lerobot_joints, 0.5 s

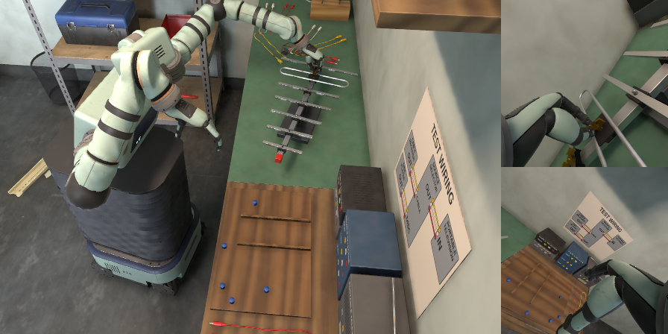R joints 140 80 -55 90 158 -151 107, 484 -265 454, 0 0 -100, 100 0 0, 81, tips 13 -10 103, 18 89 104, 3 90 105. L joints 109 104 -96 88 112 -44 17, 621 512 124, 13 4 -99, -99 3 -13, 0, tips 12 -34 104, 16 -45 106, 6 -37 53. Torso joints 94. Base. Camera 805 -862 1134, -21 62 -76, 95 31 -1
{"right_j1.pos": 140.4, "right_j2.pos": 80.0, "right_j3.pos": -54.6, "right_j4.pos": 89.8, "right_j5.pos": 158.1, "right_j6.pos": -151.5, "right_j7.pos": 106.7, "right_grip.pos": 100, "right_thumb_x.pos": 12.6, "right_thumb_y.pos": -10.4, "right_thumb_z.pos": 103.3, "right_index_x.pos": 17.8, "right_index_y.pos": 89.0, "right_index_z.pos": 104.3, "right_middle_x.pos": 3.4, "right_middle_y.pos": 89.6, "right_middle_z.pos": 105.3, "left_j1.pos": 108.8, "left_j2.pos": 104.2, "left_j3.pos": -95.6, "left_j4.pos": 87.6, "left_j5.pos": 111.9, "left_j6.pos": -44.4, "left_j7.pos": 16.7, "left_grip.pos": 0, "left_thumb_x.pos": 11.9, "left_thumb_y.pos": -33.7, "left_thumb_z.pos": 103.7, "left_index_x.pos": 15.8, "left_index_y.pos": -44.7, "left_index_z.pos": 105.6, "left_middle_x.pos": 5.7, "left_middle_y.pos": -37.4, "left_middle_z.pos": 52.8, "t1.pos": 94.4, "forward.pos": 0.0, "left.pos": 0.0, "turn_left.pos": 0.0}

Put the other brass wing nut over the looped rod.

{"right_j1.pos": 140.3, "right_j2.pos": 80.0, "right_j3.pos": -54.6, "right_j4.pos": 89.8, "right_j5.pos": 158.1, "right_j6.pos": -151.5, "right_j7.pos": 106.6, "right_grip.pos": 100, "right_thumb_x.pos": 12.6, "right_thumb_y.pos": -10.3, "right_thumb_z.pos": 103.3, "right_index_x.pos": 17.8, "right_index_y.pos": 89.0, "right_index_z.pos": 104.3, "right_middle_x.pos": 3.4, "right_middle_y.pos": 89.6, "right_middle_z.pos": 105.3, "left_j1.pos": 108.8, "left_j2.pos": 104.2, "left_j3.pos": -95.6, "left_j4.pos": 87.6, "left_j5.pos": 111.9, "left_j6.pos": -44.5, "left_j7.pos": 16.8, "left_grip.pos": 19, "left_thumb_x.pos": 13.6, "left_thumb_y.pos": -17.8, "left_thumb_z.pos": 104.6, "left_index_x.pos": 17.0, "left_index_y.pos": -60.1, "left_index_z.pos": 105.5, "left_middle_x.pos": 5.7, "left_middle_y.pos": -37.3, "left_middle_z.pos": 57.6, "t1.pos": 94.4, "forward.pos": -0.1, "left.pos": 0.1, "turn_left.pos": 0.0}
